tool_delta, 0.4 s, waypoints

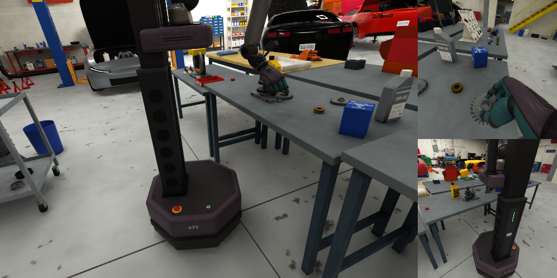R 309 292 950, 49 86 11, 22 0 -98, 14, tips 14 27 124, 15 68 125, 7 45 63, -10 41 57, -22 41 51. Base. Camera 1059, -3 47 88, 100 7 0

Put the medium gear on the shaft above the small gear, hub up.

R565436422520500467486t505523493i504477492m500500500r500502499l500500500 B500500500
